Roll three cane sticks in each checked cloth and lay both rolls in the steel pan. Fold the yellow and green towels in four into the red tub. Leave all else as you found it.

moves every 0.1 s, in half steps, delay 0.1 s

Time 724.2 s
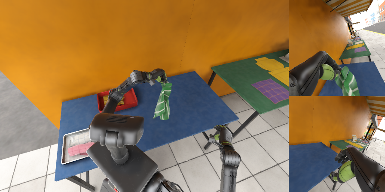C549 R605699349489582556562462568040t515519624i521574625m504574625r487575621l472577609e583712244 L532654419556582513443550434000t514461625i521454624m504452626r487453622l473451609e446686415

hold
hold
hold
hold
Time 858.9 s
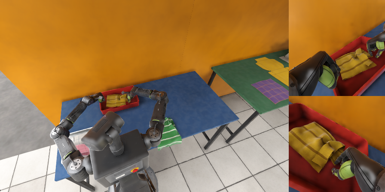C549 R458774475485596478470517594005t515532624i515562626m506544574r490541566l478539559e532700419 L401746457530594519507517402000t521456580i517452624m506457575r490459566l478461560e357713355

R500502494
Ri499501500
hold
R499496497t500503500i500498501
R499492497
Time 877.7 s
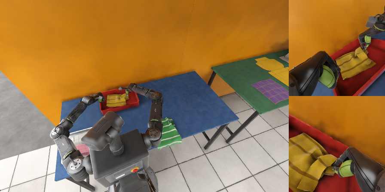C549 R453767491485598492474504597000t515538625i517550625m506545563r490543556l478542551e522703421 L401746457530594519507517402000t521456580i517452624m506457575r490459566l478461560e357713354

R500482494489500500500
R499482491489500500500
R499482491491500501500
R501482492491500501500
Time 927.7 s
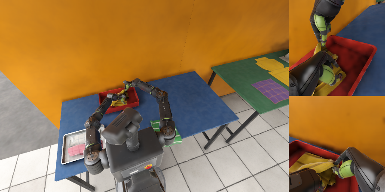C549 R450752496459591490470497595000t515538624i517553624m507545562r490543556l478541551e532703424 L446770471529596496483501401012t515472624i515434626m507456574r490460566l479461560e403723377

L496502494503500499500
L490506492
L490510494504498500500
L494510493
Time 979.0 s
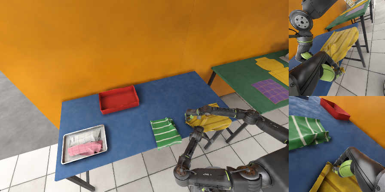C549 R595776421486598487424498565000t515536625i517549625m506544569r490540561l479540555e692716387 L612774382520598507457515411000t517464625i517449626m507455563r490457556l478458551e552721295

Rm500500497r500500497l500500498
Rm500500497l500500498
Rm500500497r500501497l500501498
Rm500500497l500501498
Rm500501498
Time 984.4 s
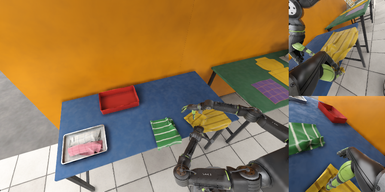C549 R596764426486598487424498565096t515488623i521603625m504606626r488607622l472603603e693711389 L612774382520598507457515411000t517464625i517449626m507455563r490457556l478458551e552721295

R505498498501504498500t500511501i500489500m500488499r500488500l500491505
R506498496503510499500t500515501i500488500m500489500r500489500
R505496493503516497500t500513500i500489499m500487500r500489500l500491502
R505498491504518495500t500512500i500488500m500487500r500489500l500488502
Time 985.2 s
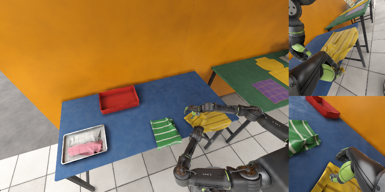C549 R598764424489599494440498580043t515517624i521575625m504576625r488579622l473578610e692708389 L612774382520598507457515411000t517464625i517449626m507455563r490457556l478458551e552721295

R505504493502518494500t500502500i500497500m500496500r500495500l500497500
R506504496502520494500t500499500i500501500m500500501r500497500l500498500e484510487
R507504494504520495500t500505499i500496500m500497500l500498500
R507506494504518495500t500501500i500500501m500499500
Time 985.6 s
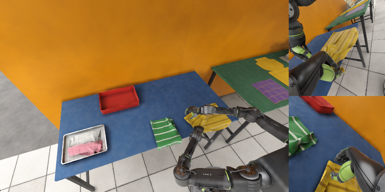C549 R599766423492600497451499587038t515520624i521573625m504574626r488573622l473575609e690709388 L612774382520598507457515411000t517464625i517449626m507455563r490457556l478458551e552721295

R506508496503514497500t500509498i500495499m500497499
R505510498501508498500t500499500i500501500m500499500
R505510498501504498500
R505510498t500496501m500501500
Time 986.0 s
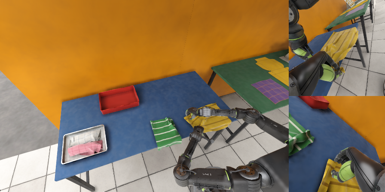C549 R599768423494600499458498591031t515525623i521570625m504571625r488572622l473574609e688710386 L612774382520598507457515411000t517464625i517449626m507455563r490457556l478458551e552721295

R504510500
R504508500
R503504499
R503502499
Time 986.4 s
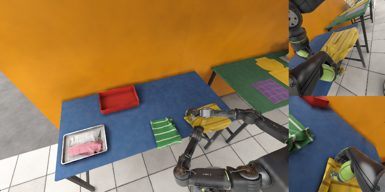C549 R600770423495600499459498591035t515522624i521572625m504572625r488572622l473574609e688712386 L612774382520598507457515411000t517464625i517449626m507455563r490457556l478458551e552721295

hold
hold
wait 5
R503502497
R504506495
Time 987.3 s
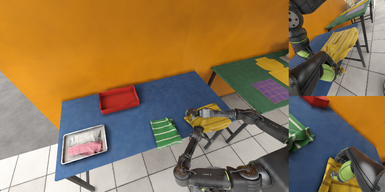C549 R600771423495600499459498591035t515522624i521572625m504572625r488572622l473574609e688712385 L612774382520598507457515411000t517464625i517449626m507455563r490457556l478458551e552721295

R504510495
R503510497
R502508494
R502506494e500516496
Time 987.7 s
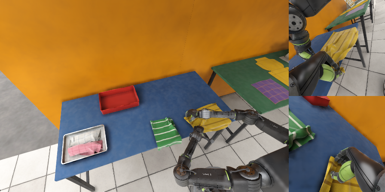C549 R600774422495600499459498591035t515522624i521572625m504572625r488572622l473574609e688714385 L612774382520598507457515411000t517464625i517449626m507455563r490457556l478458551e552721295

R503504497
hold
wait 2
R503498499
R503502499
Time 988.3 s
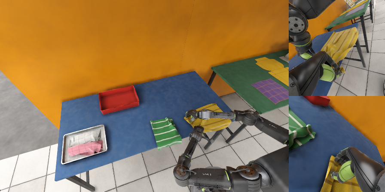C549 R600775422495600499459498591035t515522624i521572625m504572625r488572622l473574609e688716385 L612774382520598507457515411000t517464625i517449626m507455563r490457556l478458551e552721295

R501504498
R501504498
R501504496
R503504497
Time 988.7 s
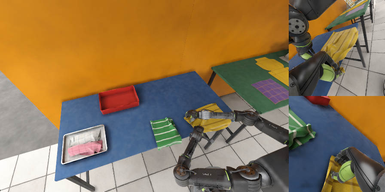C549 R600775422495600500459498591035t515521624i521572625m504572625r488572622l473574609e688716385 L612774382520598507457515411000t517464625i517449626m507455563r490457556l478458551e552721295

Rm500500501
hold
R501506498
hold
R503504497
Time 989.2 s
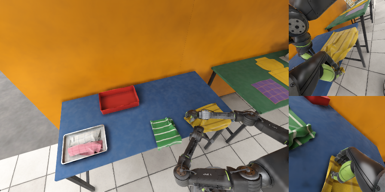C549 R600775422495600500459498591035t515521624i521572625m504571625r488572622l473574609e688716385 L612774382520598507457515411000t517464625i517449626m507455563r490457556l478458551e552721295

hold
Rt500501500
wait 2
Rt500505500i500495500m500495500r500494500l500495500
R501504498
Ri500495500m500495500l500495500
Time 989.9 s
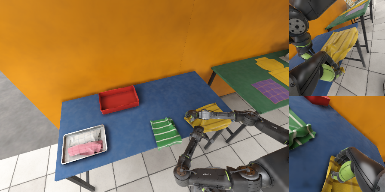C549 R600775422495600500459498591032t515523624i521570625m504570625r488570622l472572609e688716385 L612774382520598507457515411000t517464625i517449626m507455563r490457556l478458551e552721295

R503504499t500505500i500495500m500495500r500494500l500495500
Ri500495500m500495500r500494500l500495500
Rt500505500i500495500l500495500
Rt500506500i500495500m500495500r500494500l500495500
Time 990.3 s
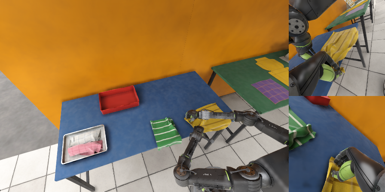C549 R600775422495600499459498591022t515526625i521563625m504563625r488562622l472565609e688716385 L612774382520598507457515411000t517464625i517449626m507455563r490457556l478458551e552721295

Rt500506500i500495500m500496500r499494500l500495500
Rt500506500i500494500m500495500r500494500l500495500
Rt500507499i500494499m500495500r500494500l500495500
Rt500508499i500494499m500495500r500494500l500495500
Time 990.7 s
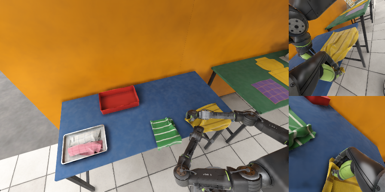C549 R600775422495600499459498591014t515529625i521558626m504559625r488556622l472560609e688716385 L612774382520598507457515411000t517464625i517449626m507455563r490457556l478458551e552721295

Rt500503499i500494500m500495500r500494499l500495500
R503504499m500495500r500494499l500495500
Ri500494500m500495500l501495500
Ri500493498m500495500l501495500
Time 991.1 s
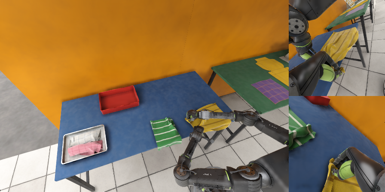C549 R600775422495600499459498591007t515530625i521552626m504552625r488548621l472553609e688716385 L612774382520598507457515411000t517464625i517449626m507455563r490457556l478458551e552721295

Rm500495500
R503502497t500504499i500498499m500501500
Rt501516496i499494498m500498499l500499500
R503504499t502526491i499490495m500496497
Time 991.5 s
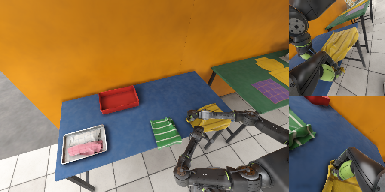C549 R600775422495600499459498591003t515530625i521547624m504549625r488547621l473549609e688716385 L612774382520598507457515411000t517464625i517449626m507455563r490457556l478458551e552721295

Rt503532487i498486493m501493496
Rm501494497
Rt503530488
R502504501
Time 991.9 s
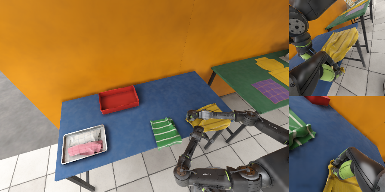C549 R600775422495600499459498591000t516533624i522548625m505549624r488547621l472549609e688716385 L612774382520598507457515411000t517464625i517449626m507455563r490457556l478458551e552721295

hold
R502504501
R501504503i497484492
hold
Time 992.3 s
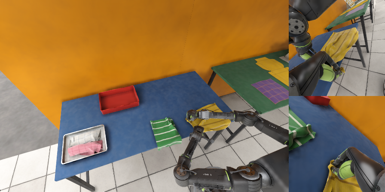C549 R599775422495600499459498591000t516534624i522548625m505549625r488547621l472549609e687716384 L612774382520598507457515411000t517464625i517449626m507455563r490457556l478458551e552721295

hold
R502504501t503529488
R503504503
R503504503
R503504503
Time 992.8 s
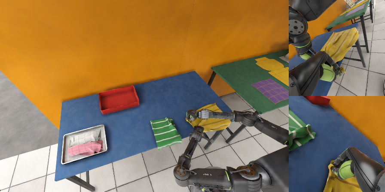C549 R599775423495600499459498591000t515534624i521549625m505549625r488547621l472549609e687716384 L612774382520598507457515411000t517464625i517449626m507455563r490457556l478458551e552721295

Ri498483492
hold
hold
Rm500493497
hold
hold
Rt503530488
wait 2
R504496501m500493496
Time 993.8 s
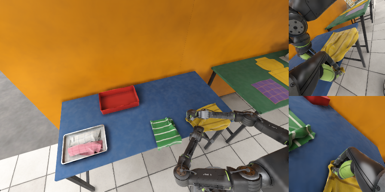C549 R599775423494600499458498591000t515534624i521549625m504549625r488547621l472549609e686716384 L612774382520598507457515411000t517464625i517449626m507455563r490457556l478458551e552721295

R504492501m500492496
R506486502
R507478503
R507472503
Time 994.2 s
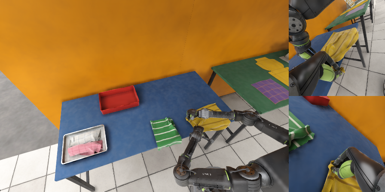C549 R599773424495600499459498591000t515534624i521549625m502548625r488547621l472549609e687716384 L612774382520598507457515411000t517464625i517449626m507455563r490457556l478458551e552721295

R509472504t503530487
R510474506
R510476508
R511478511
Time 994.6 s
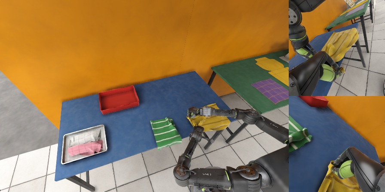C549 R601768425495600499459498591000t515534624i521549625m502548625r488547621l472549609e689713386 L612774382520598507457515411000t517464625i517449626m507455563r490457556l478458551e552721295

R513480511
R513482510
R512486509
R510488506
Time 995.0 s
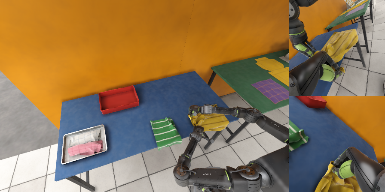C549 R603765428495600499459498591000t515534624i521549625m502548625r488547621l472549609e691711388 L612774382520598507457515411000t517464625i517449626m507455563r490457556l478458551e552721295

R507492505
R506494502
hold
hold
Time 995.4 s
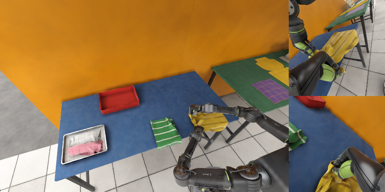C549 R604764429495600499459498591000t515534624i521549625m502548625r488547621l472549609e692711388 L612774382520598507457515411000t517464625i517449626m507455563r490457556l478458551e552721295

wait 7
R506488502501498503500 L504484501497500501500
R509476504 L506470502496498500500
R515470506503498503500 L509462504496496500500
R515472506503496503500 L510460506496496500500
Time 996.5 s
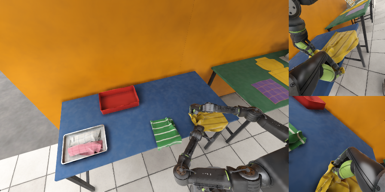C549 R605761429493600500458497591000t515534624i521549625m502548625r488547621l472549609e695709390 L613770383520598505458513410000t517464625i517449626m507455563r490457556l478458551e551720297

R516474508503496503500 L512460507496498500500
R516474508503496503500e517486511 L514458508496498500500
R520472510503496503500e525484512 L516454508498496499500
R522472511502496505500e527488513 L520450508500494496500
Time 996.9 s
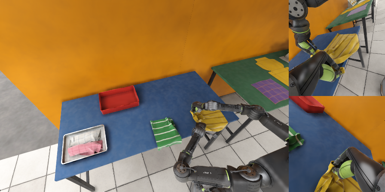C549 R608755431491600502455494589000t515534624i521549625m502548625r488547621l472549609e700707393 L615762385520598502460510409000t517464625i517449626m507455563r490457556l478458551e552718301

R527472513502496505500 L524448509502492494500
R529472513502496505500 L528448511502492494500
R529476513502494505500 L532450512500494496500
R529480513502494505500 L534454513500494496500
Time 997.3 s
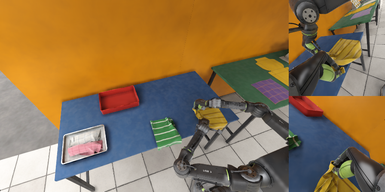C549 R613751434488599504453491588000t515534624i521549625m502548625r488547621l472549609e706705395 L619752387523597505465513407000t517464625i517449626m507455563r490457556l478458551e552717304

R531484514502496505500 L534460513501494496500
R531486514501496503500 L534466511501494498500
R531488514501496503500 L537470510500494500500
R533488515500496504500 L539472511499494502500
